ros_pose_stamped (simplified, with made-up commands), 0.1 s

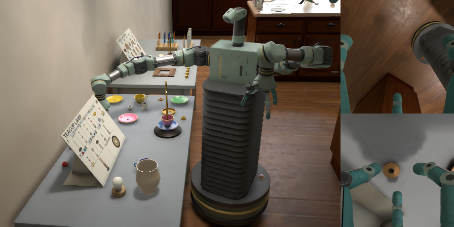R 503 -626 792, 0 0 -100, -69 72 0, 58, tips 0 -37 147, 32 18 147, -32 19 146. L 503 257 1071, 0 0 -100, 0 -100 0, 142, tips 0 82 147, 71 -41 147, -71 -41 147. Base. Camera 1780 495 1704, -78 -42 -47, -46 89 -3
right_pose: {position: {x: 0.5027, y: -0.6261, z: 0.7922}, orientation: {x: -0.374, y: 0.928, z: 0.001, w: 0.000}}
right_gripper: {position: 0.0581}
right_thumb: {thumb_x: 0.0000, thumb_y: -0.0373, thumb_z: 0.1468}
right_index: {index_x: 0.0318, index_y: 0.0184, index_z: 0.1469}
right_middle: {middle_x: -0.0322, middle_y: 0.0186, middle_z: 0.1465}
left_pose: {position: {x: 0.5033, y: 0.2575, z: 1.0709}, orientation: {x: -1.000, y: 0.000, z: 0.001, w: 0.000}}
left_gripper: {position: 0.1421}
left_thumb: {thumb_x: 0.0000, thumb_y: 0.0820, thumb_z: 0.1466}
left_index: {index_x: 0.0711, index_y: -0.0410, index_z: 0.1465}
left_middle: {middle_x: -0.0711, middle_y: -0.0410, middle_z: 0.1465}
base: {forward: 0.0000, left: 0.0000, turn_left: 0.000}

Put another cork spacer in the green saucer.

right_pose: {position: {x: 0.5030, y: -0.6253, z: 0.7710}, orientation: {x: -0.374, y: 0.927, z: 0.001, w: 0.000}}
right_gripper: {position: 0.0582}
right_thumb: {thumb_x: 0.0000, thumb_y: -0.0375, thumb_z: 0.1468}
right_index: {index_x: 0.0325, index_y: 0.0182, index_z: 0.1471}
right_middle: {middle_x: -0.0318, middle_y: 0.0189, middle_z: 0.1473}
left_pose: {position: {x: 0.5034, y: 0.2574, z: 1.0709}, orientation: {x: -1.000, y: 0.000, z: 0.000, w: 0.000}}
base: {forward: 0.0000, left: -0.0001, turn_left: 0.000}
